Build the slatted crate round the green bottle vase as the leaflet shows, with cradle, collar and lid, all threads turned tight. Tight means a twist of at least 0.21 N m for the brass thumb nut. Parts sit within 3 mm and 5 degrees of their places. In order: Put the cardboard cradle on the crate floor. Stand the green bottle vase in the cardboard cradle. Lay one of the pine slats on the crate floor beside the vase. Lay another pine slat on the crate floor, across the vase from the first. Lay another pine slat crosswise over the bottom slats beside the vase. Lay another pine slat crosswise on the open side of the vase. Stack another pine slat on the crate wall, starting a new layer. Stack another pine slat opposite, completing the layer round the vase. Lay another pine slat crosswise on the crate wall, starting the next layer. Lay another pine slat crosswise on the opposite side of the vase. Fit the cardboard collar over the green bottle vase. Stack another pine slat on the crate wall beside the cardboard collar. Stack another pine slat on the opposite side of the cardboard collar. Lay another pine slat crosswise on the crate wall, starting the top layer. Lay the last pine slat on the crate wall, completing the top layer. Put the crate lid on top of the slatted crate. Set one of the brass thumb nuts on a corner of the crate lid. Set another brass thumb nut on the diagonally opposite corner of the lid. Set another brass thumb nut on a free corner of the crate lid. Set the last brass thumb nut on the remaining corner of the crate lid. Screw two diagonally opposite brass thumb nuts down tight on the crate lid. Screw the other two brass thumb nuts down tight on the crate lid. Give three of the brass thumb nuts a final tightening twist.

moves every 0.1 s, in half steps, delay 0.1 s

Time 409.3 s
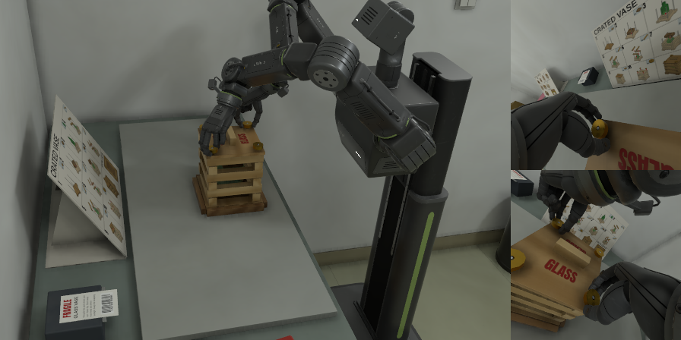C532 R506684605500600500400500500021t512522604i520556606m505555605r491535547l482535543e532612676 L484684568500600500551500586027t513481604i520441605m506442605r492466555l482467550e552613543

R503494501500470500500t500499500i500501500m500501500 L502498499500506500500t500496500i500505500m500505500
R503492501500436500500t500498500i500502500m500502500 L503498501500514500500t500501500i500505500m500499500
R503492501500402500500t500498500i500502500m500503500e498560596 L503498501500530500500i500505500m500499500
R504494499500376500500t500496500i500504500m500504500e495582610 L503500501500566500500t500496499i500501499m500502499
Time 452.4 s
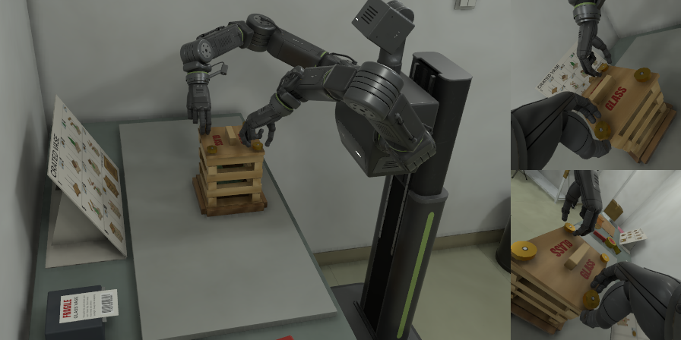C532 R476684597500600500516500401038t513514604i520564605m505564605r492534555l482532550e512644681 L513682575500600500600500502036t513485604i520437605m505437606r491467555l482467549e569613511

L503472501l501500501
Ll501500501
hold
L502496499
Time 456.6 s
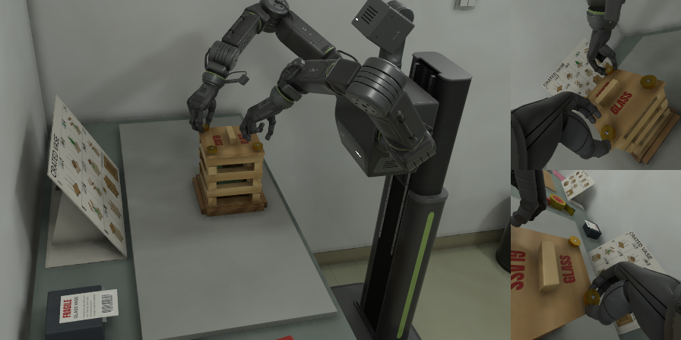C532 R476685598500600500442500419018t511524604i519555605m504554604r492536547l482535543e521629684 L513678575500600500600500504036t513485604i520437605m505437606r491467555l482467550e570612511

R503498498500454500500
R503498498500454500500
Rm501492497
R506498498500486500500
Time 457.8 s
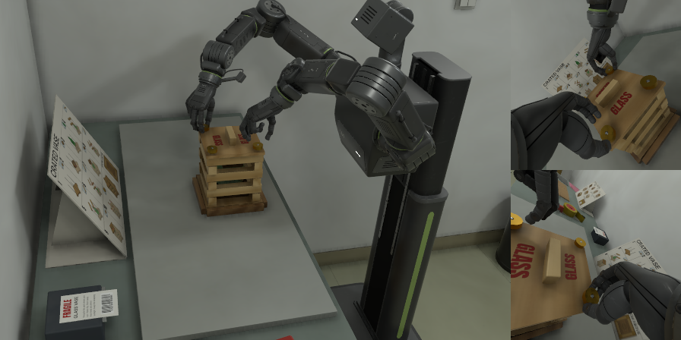C532 R476685598500600500447500415018t513524604i520556605m505553604r492536547l482535543e520631685 L513678576500600500600500504036t513485604i520437605m505437606r491467555l482467550e570612511

R505498497501540502500e510468483
hold
hold
hold
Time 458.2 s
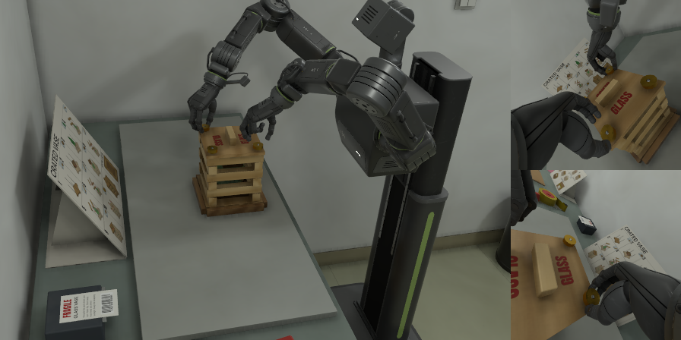C532 R476685598500600500434500425018t510524604i521555605m505554605r492536547l482535543e521627683 L513678575500600500600500504036t513485604i520437605m505437606r491467555l482467550e570612511

hold
Rt511525490
hold
hold
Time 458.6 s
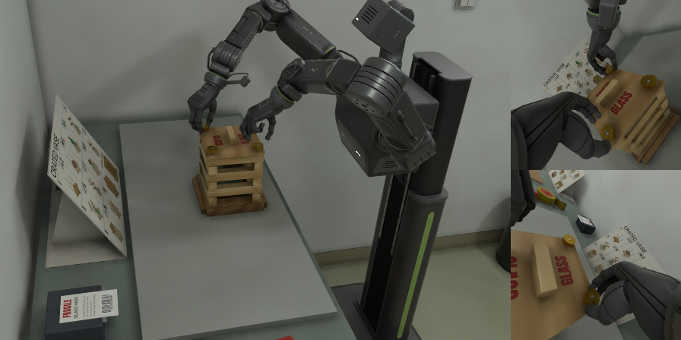C532 R476685598500600500434500425018t511524604i521555605m505554605r492536547l482535543e521627683 L513678575500600500600500504036t513485604i520437605m505437606r491467555l482467550e570612511

R503500498502520499500e497500492
R503500498502536499500t512525490
R503498498500536500500
R503498498500526500500
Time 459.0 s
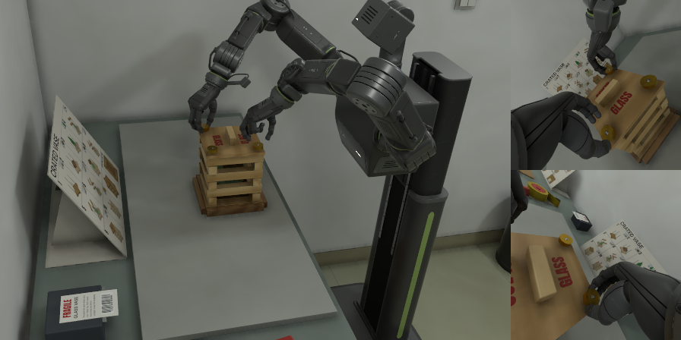C532 R476685598500600500425500434018t510524604i521555605m505554605r492536547l482535543e521626682 L513678575500600500600500504036t513485604i520437605m505437606r491467555l482467550e570612511

hold
Rt514525490
hold
hold
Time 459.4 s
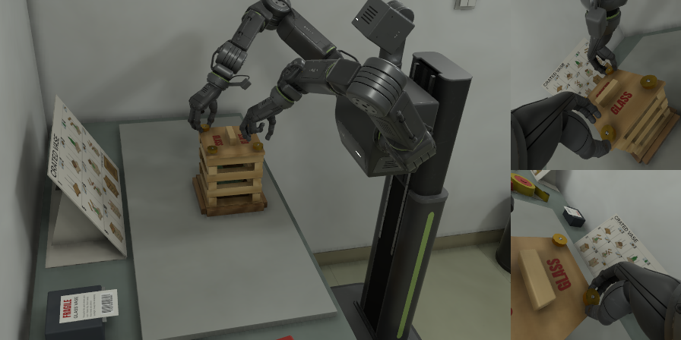C532 R476685598500600500422500438018t510524604i521555605m505554605r492536547l482535543e521626682 L513678575500600500600500504036t513485604i520437605m505437606r491467555l482467550e570612511

R503500498500520500500
R503498498500536500500
R503498498500536500500
R503498498501526502500t515525489
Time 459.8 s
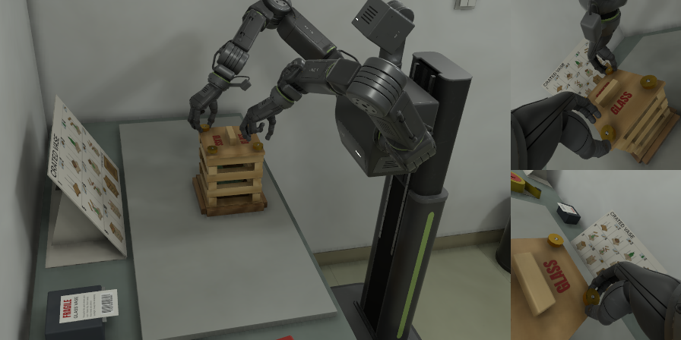C532 R476685598500600500415500448018t510524604i521555605m505554605r492536547l482535543e522624680 L513678575500600500600500504036t513485604i520437605m505437606r491467555l482467550e570612511

hold
hold
hold
Ri496484494
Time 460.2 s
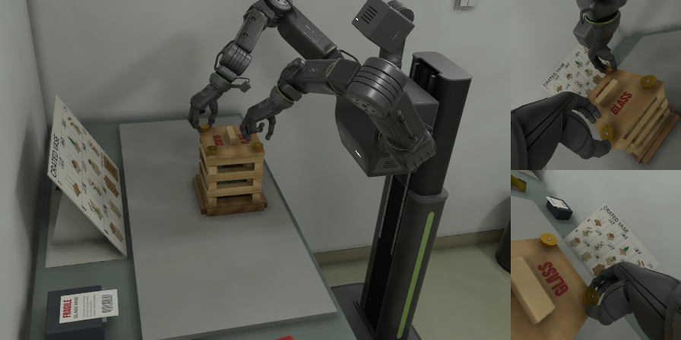C532 R476685598500600500412500452017t511524604i521556605m505553604r492536547l482535543e522623679 L513678576500600500600500504036t513485604i520437605m505437606r491467555l482467550e570612511

R504500495502504499500
R504500495502520499500e489506488
R504498495500536500500
R504498495500536500500 L503500498
hold
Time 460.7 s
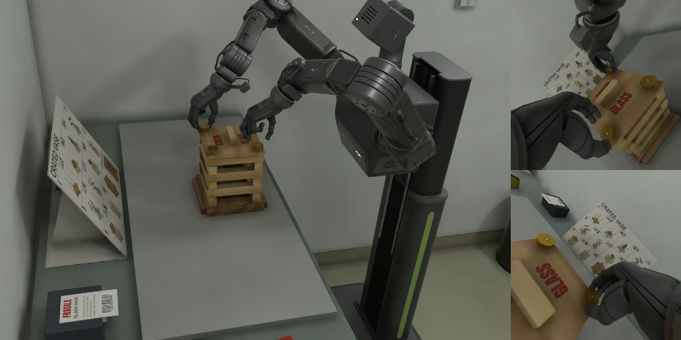C532 R476685599500600500408500461016t511525604i520556605m505551603r492536547l482535543e521623677 L513678576500600500600500504036t513485604i520437605m505437606r491467555l482467550e570612511

R505500494i498482494m500499501
hold
hold
hold
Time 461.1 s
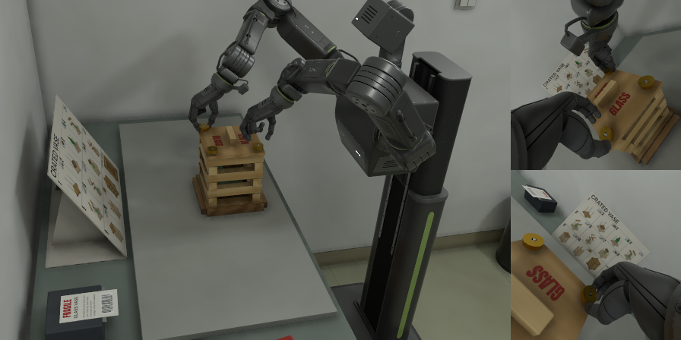C532 R476684599500600500405500468014t513527603i519557605m505549604r492536547l482535543e521622676 L513678576500600500600500504036t513485604i520437605m505437606r491467555l482467550e570612511

R503500493500482500500
R504500495500466500500
R504502495500466500500
R504502495t511522490m500500499
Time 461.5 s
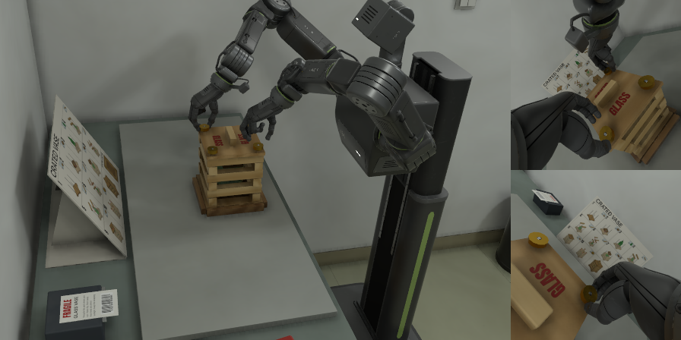C532 R476684599500600500410500457014t515526603i518557605m505548604r492536547l482535543e521625679 L513678576500600500600500504036t513485604i520437605m505437606r491467555l482467550e570612511

hold
Rt508521492i500483494m500496497
hold
hold
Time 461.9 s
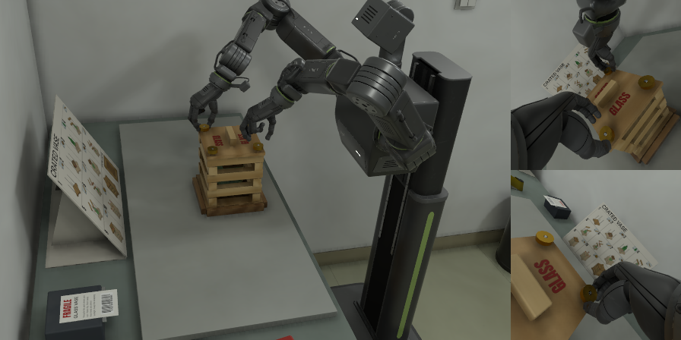C532 R475684599499600500412499453013t516526603i519557605m505546601r492536547l482535543e521625680 L513678576500600500600500504036t513485604i520437605m505437606r491467555l482467550e570612511

R503498498500500500500t507521491i498481493m500499499
hold
hold
R504498495
R503498498
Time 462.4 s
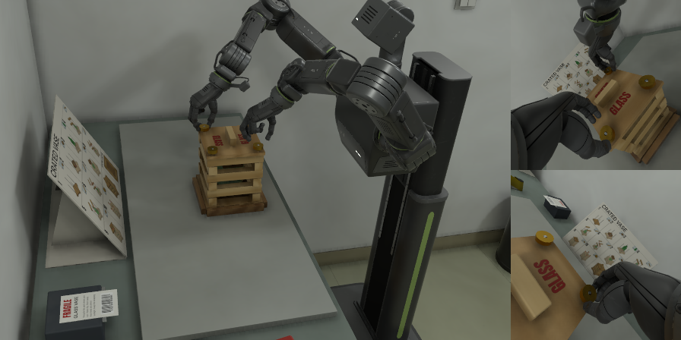C532 R475684599499600500412499453012t516526603i518557605m505546601r492536547l482535543e521625680 L513678575500600500600500504036t513485604i520437605m505437606r491467555l482467550e570612511

Rt505521492i499482494m500500501
R503498498
hold
Rt505519493i499483494
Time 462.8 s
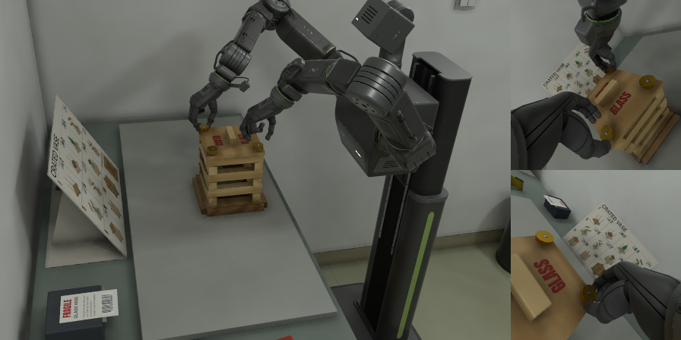C532 R475685600500600500412499453012t515527604i518557605m505546602r492536547l482535543e521626681 L513678576500600500600500504036t513485604i520437605m505437606r491467555l482467550e570612511

Rt502510497i500491498
Rt500499500i499500500
Ri500501500m500501500
Rt501499500i500502500m500502500
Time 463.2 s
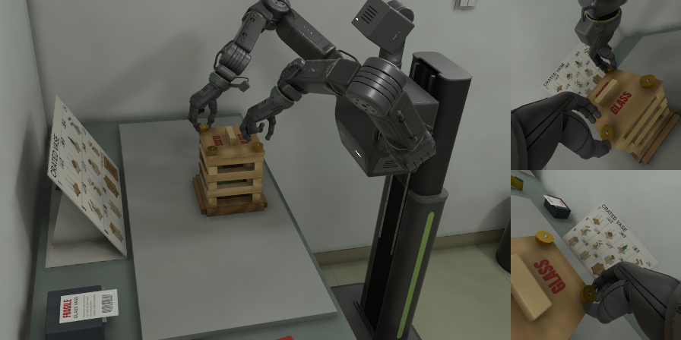C532 R475685599500600500411499453016t514524604i518559606m505547602r492536547l482535543e521626681 L513678575500600500600500504036t513485604i520437605m505437606r491467555l482467550e570612511

Rt501499500i500502500m500503500
Rt501498500i500503500m500504500
Rt500491500i500507500m500514502r500499503l500499501
Rt499490500i501505500m501517502l500498504
Rt499493500i501501500m501512502r500498504l500499503
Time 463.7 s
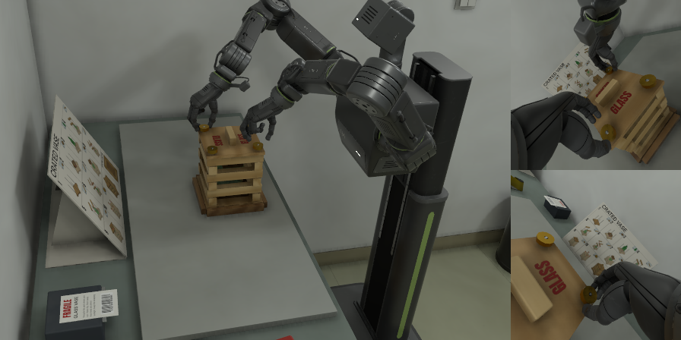C532 R475684599499600500412499453029t514519604i518564606m505557604r492535549l482535543e521625681 L513678575500600500600500504036t513485604i520437605m505437606r491467555l482467550e570612511

Rt499498500m500504501r500499504l501498503
R503500498500498500500m500499501r500499504l501499504
R505500494500492500500r500500503
R505496494502484499500
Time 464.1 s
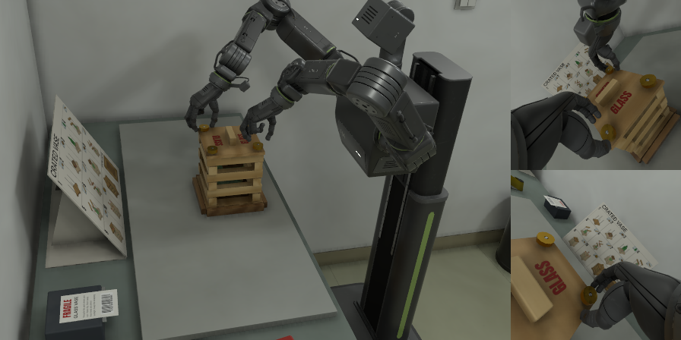C532 R475684599500600500412500453037t513515604i519564606m505564605r492534554l482532548e521626680 L513678575500600500600500504036t513485604i520437605m505437606r491467555l482467550e570612511

R504492495500474500500i501500500r500500501
R503486498500470500500
R503478501500470500500
R501472502500476500500
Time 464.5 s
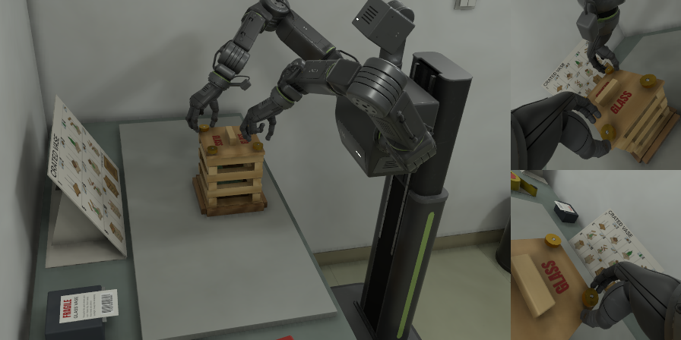C532 R476683598500600500418500442036t513515604i520564606m505563605r492534555l482533550e520628682 L513678575500600500600500504036t513485604i520437605m505437606r491467555l482467550e570612511

R503466501
R502470499
hold
hold
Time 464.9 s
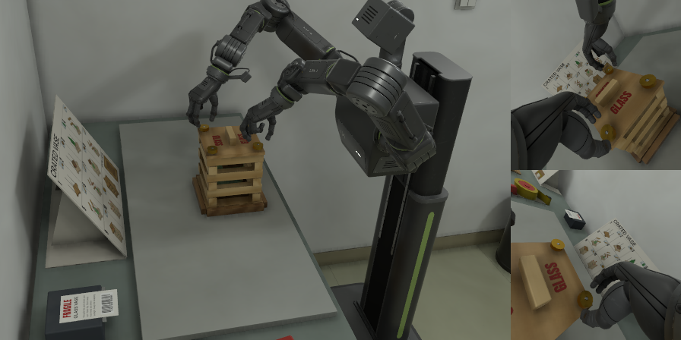C532 R476679598500600500424500435036t513515604i520564606m505563605r492534555l482533550e521628684 L513678575500600500600500504036t513485604i520437605m505437606r491467555l482467550e570612511

hold
hold
R507496517t499499501i500501500m500501500 L499496484500502500500t500501500i500499500m500499499
R510492536e516502530 L497492463500504500500
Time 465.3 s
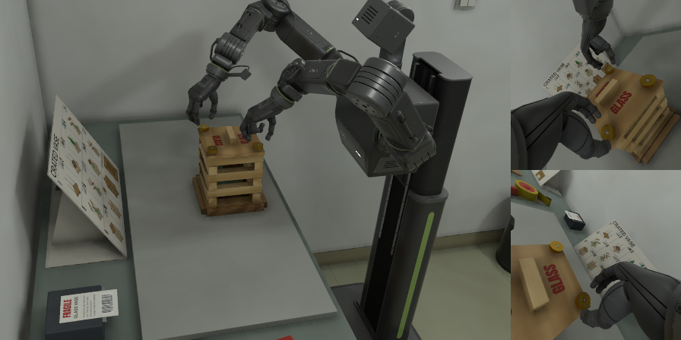C532 R476678599500600500424500435037t513515604i520564606m505563605r492534555l482533550e521628684 L513678575500600500600500504036t513485604i520436605m505437605r491467555l482467550e570612511

R514484566t500499500e530510557 L491486434500506500500m500499500
R518478590e540518577 L488480409501510502500
R521476609e551530591 L485476389501512502500
R524474620e557540597 L484474378500512500500
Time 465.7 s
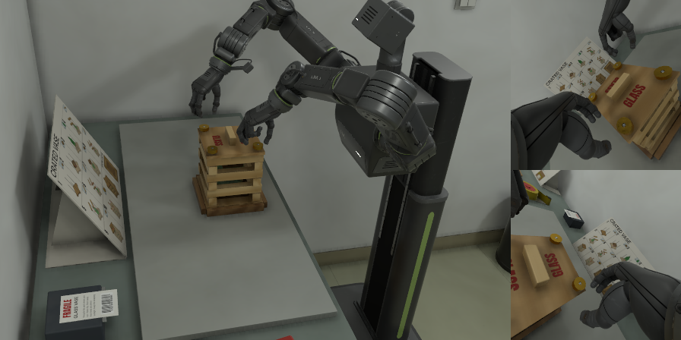C532 R478676611500600500424500436038t513514604i520565606m505564605r492534555l482533550e527630695 L511676563500600501600500499038t513486604i520436605m505435605r491467555l482467550e576618500

R524474620e559546593 L483474376498512501500
R523476618e558550584 L483476380498512501500
R520480600 L486480398498510501500
R515484579 L492484421
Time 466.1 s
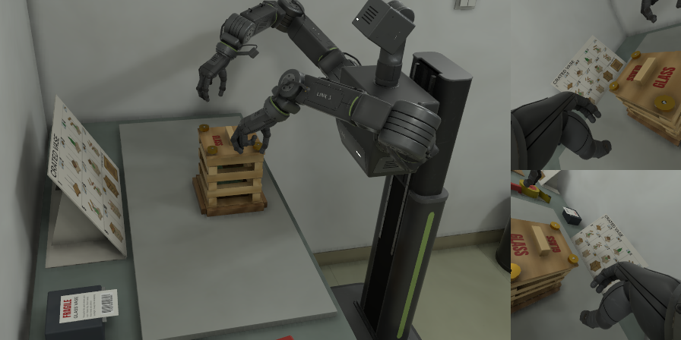C532 R481672629499600499424499436038t513514604i520565606m505564605r492534555l482533550e536638709 L508672545500600501600500493038t513486604i520436605m505435605r491467555l482467550e586626489

R511488548 L495488450
R505494525 L499494474500502500500
hold
hold
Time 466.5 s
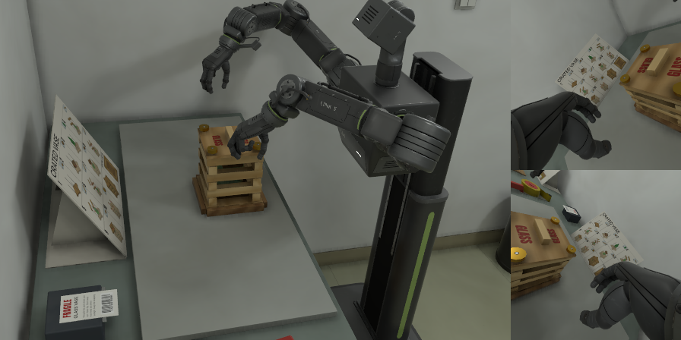C532 R482671635500600500424500435038t513514604i520565606m505564605r492534555l482533550e539641712 L508671538500600500600500491038t513486604i520436605m505435605r491467555l482467550e588629486

hold
hold
L504498517500494500500
L508498536500488500500
L511498565500478500500
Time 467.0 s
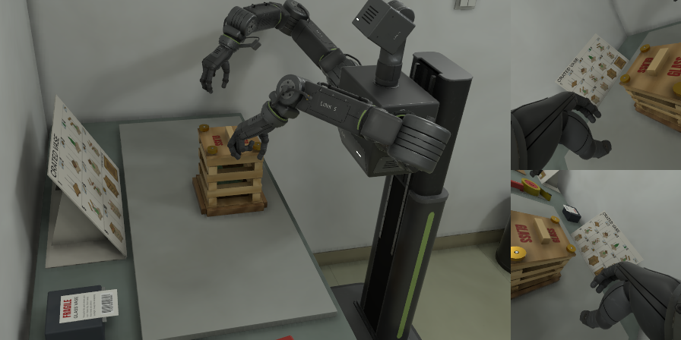C532 R482671635500600500424500435038t513514604i520565606m505564605r492534555l482533550e539641712 L508671540500600501600500493038t513486604i520436605m505435605r491467555l482467550e587628487

L515498589498470501500e457436561
L519500608498464501500e448422584
L521506619500460500500e441418601
L523518622500460500500e436424612
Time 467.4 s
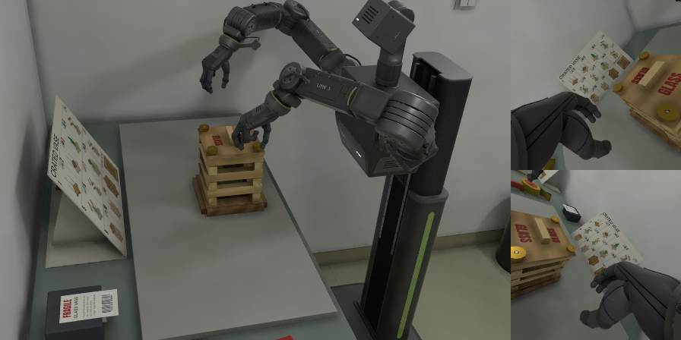C532 R482671635500600500424500436038t513514604i520565606m505564605r492534555l482533550e539641712 L510671555500600500599500511038t513486604i520436605m505435605r491467555l482467550e580618498

L523534618500462500500e433436618
L520550603500466500500e434454613
L516560584501472502500e440472600
L512560553503480501500e451490570
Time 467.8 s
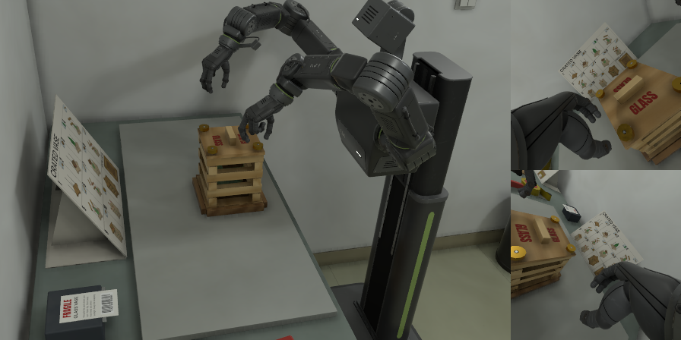C532 R482671635500600500424500436038t513514604i520565606m505564605r492534555l482533550e539641712 L512677572500600499596500529038t513486604i520436605m505435605r491467555l482467550e570609516

L509552528
L506536508
R505498497
L503508498500500500500
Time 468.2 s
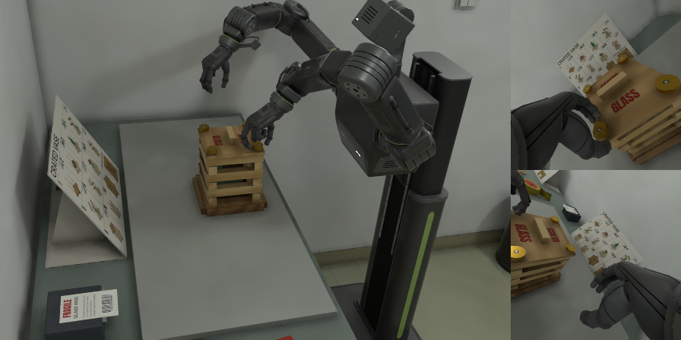C532 R482671635500600500424500435038t513514604i520565606m505564605r492534555l482533550e539641712 L513684576500600500594500534038t513486604i520436605m505435605r491467555l482467550e566609521

hold
L503500501
hold
Lt500497501i500502501m500503500
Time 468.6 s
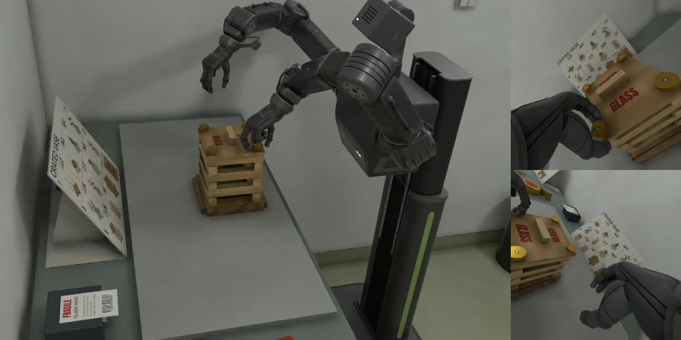C532 R482671635500600500424500435038t513514604i520565606m505564605r492534555l482533550e539641712 L513684576500600500594500534038t513486604i520436605m505435605r491467555l482467550e565609521

L505498497t500492501i500507501m500509500
L507500495t500488500i500512500m500512500
Lt500497499i500503499m500502499
Lt501490497i499505498m500505498r500500499l500500499
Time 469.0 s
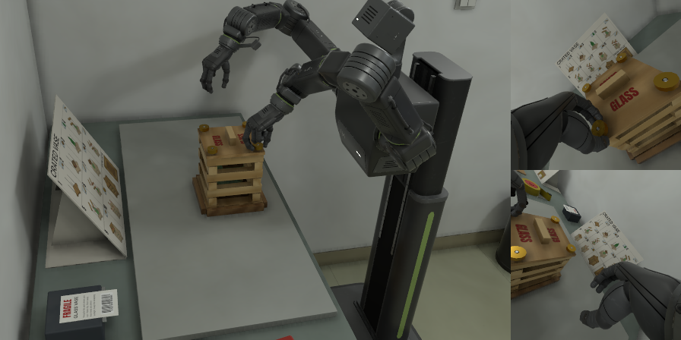C532 R482671635500600500424500435038t513514604i520565606m505564605r492534555l482533550e539641712 L513685576500600500594500534023t513478605i521443606m505443606r491467555l482467550e566609521

L505500497t502481493i498508497m499509495r500500497l500500498
L503498498500504500500t502475491i498512497m499513495
L503498498500526500500l501500498
L502498496500550500500i498513497r500500498l501499498
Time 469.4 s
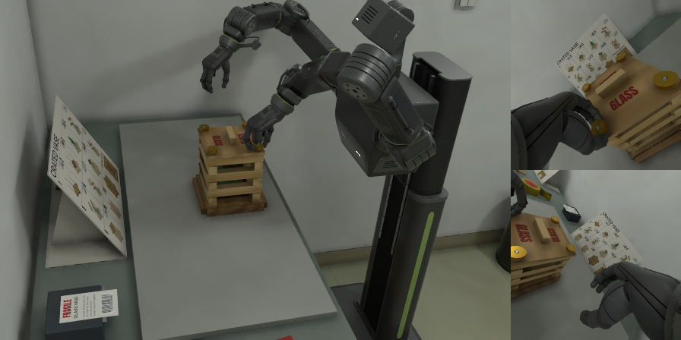C532 R482671635500600500424500435038t513514604i520565606m505564605r492534555l482533550e539641712 L514685576500600500595500531019t513476604i520444605m504444605r491467553l482467548e566609520

L502498496501570502500r500500498e516534431
L501498497501576502500m500512495r500500498l500500498
L501498497501558502500t499477491i499512496r500500498l500500498
hold
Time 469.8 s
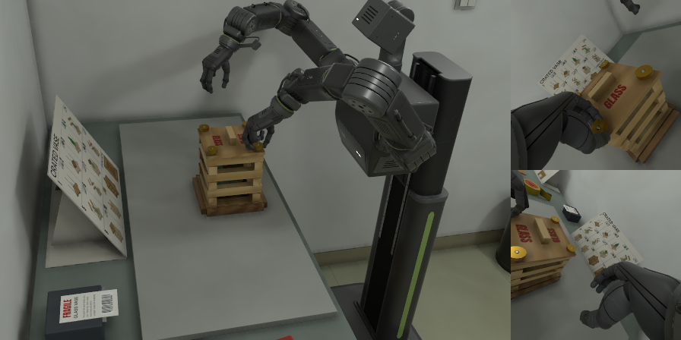C532 R482671635500600500424500435038t513514604i520565606m505564605r492534555l482533550e539641712 L514685575500600500600500496018t518475604i519445605m504446604r492467550l482467545e568614510

Lt494477491m501510496r500499498l500499498
hold
hold
L503498498500502500500t492477491m501509497r500499499l500499499
hold
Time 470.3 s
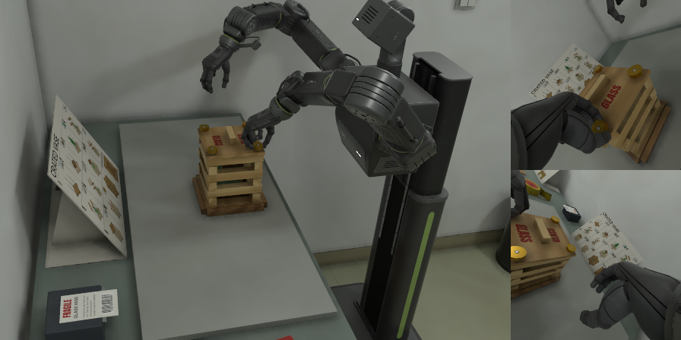C532 R482671635500600500424500435038t513514604i520565606m505564605r492534555l482533550e539641712 L514685575500600500599500489017t518476604i520445605m505445605r492465548l482465543e568616508

Lt491477491r500499499
L502498499500504500500
L502498499500516500500t490477490r500499499
L501498497500528500500
L502498496501528502500
L502498496501520502500t489477490i499510497
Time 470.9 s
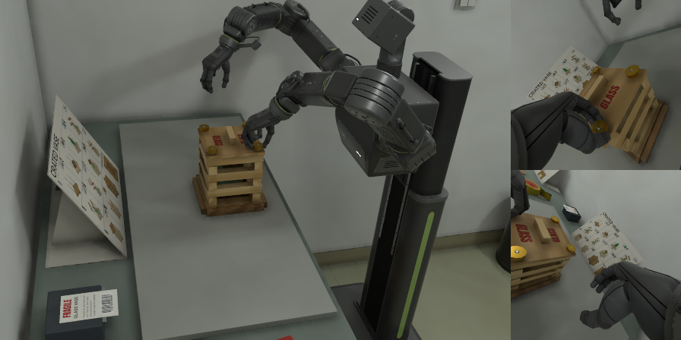C532 R482671635500600500424500435038t513514604i520565606m505564605r492534555l482533550e539641712 L514685576500600500598500482017t518476604i520445605m505445605r492464547l482465542e569617505

hold
hold
Lt487477490
hold
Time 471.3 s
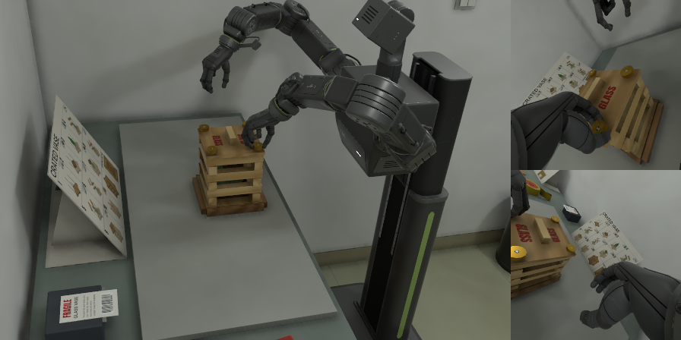C532 R482671635500600500424500435038t513514604i520565606m505564605r492534555l482533550e539641712 L514685576499600500597501476018t518475604i521445605m505445605r492464547l482465542e569618504

L502500496500504500500
L501500497500518500500
L501500497500530500500
L499498496500530500500
hold
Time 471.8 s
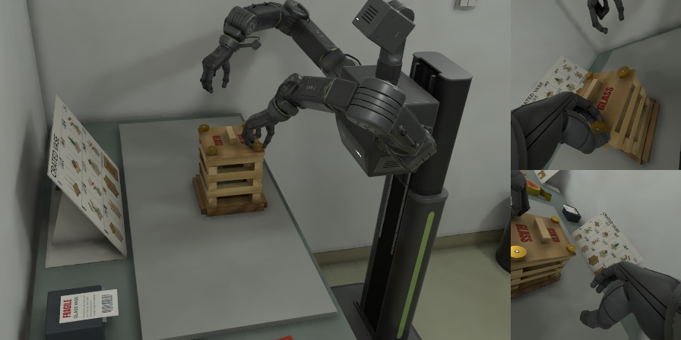C532 R482671635500600500424500435038t513514604i520565606m505564605r492534555l482533550e539641712 L514685576500600500594500466017t517475604i521447605m505444605r492464547l482465542e569620502

Li498507497m500511495
L500500493i499503499m499512495
Le503498501
hold
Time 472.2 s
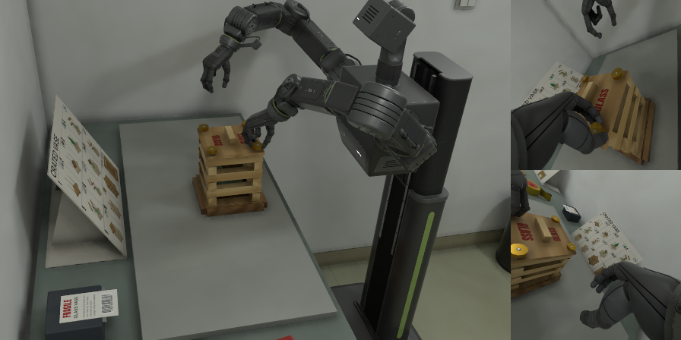C532 R482671635500600500424500436038t513514604i520565606m505564605r492534555l482533550e539641712 L514684576500600500593500462015t514474603i520450604m505444605r492464547l482465542e569621501

hold
hold
L501500497t490480491m500514494
hold
hold
